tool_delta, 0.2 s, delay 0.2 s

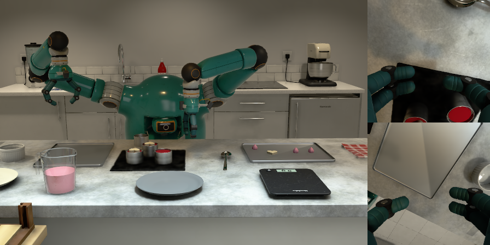R -464 258 1612, 1 100 -1, -83 0 -56, 55, tips 0 -36 135, 12 36 135, -12 36 135. L 23 374 1532, -1 100 -1, 16 -1 -99, 37, tips 0 28 129, 12 -26 131, -12 -26 131. Base. Camera 448, 0 21 98, 100 1 0

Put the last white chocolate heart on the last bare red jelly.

R500500500500500500499t500500500i500500500m500500500 L601514498500501483499t500500500i500500500m500500500 B500500500
